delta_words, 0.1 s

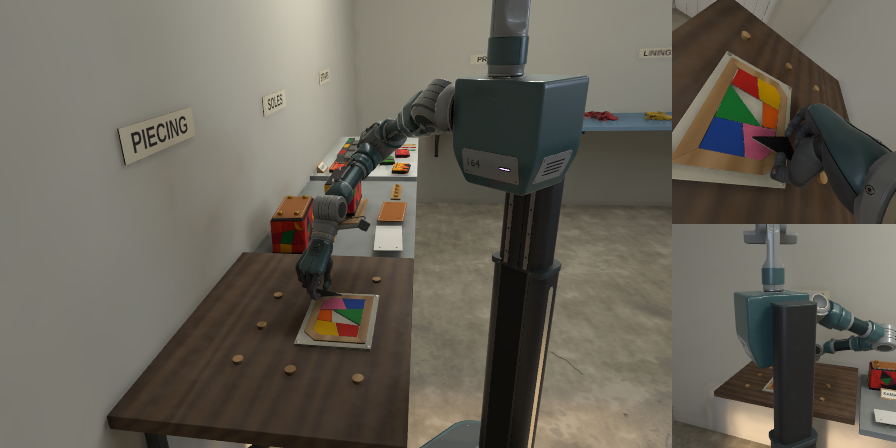R -63 594 1029, 0 100 0, -42 0 -91, 17, tips 17 25 107, 17 68 108, 6 45 66, -10 41 59, -22 41 54. Base. Camera 1446, -2 36 93, 100 4 0

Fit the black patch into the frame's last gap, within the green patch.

R right 22 down 3 near 40 cw 12 close 15t500503499i501497499m500500500r500500500l501499501 B500500500
